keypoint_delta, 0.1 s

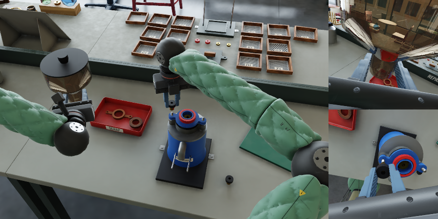R -1 742 744, 0 100 -1, 98 0 20, 25. L -301 646 693, -19 16 97, 98 0 20, 47. Base. Camera 1016, -3 72 69, 100 4 0

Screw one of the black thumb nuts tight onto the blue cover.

R499508499524500506476500497 L501500499491499499510499503 B500500500
